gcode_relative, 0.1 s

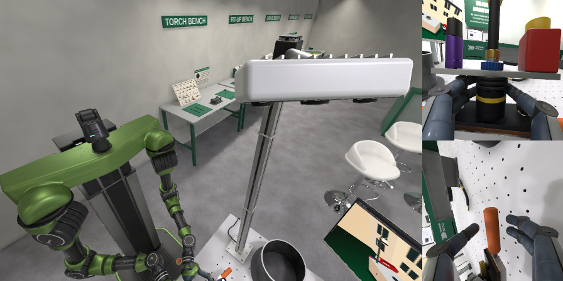R 488 -105 806, 74 -21 -63, -63 8 -77, 45, tips 0 -32 146, 12 31 146, -12 31 146. L 539 25 843, 99 -14 0, -14 -99 0, 39, tips 0 27 144, 12 -32 147, -12 -28 147. Base. Camera 692 -143 1866, -51 62 -59, 77 64 1

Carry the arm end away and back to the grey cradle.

T2 G91 G1 X0.0 Y0.0 Z0.0 A0.0 B0.0 C0.0 S24.3
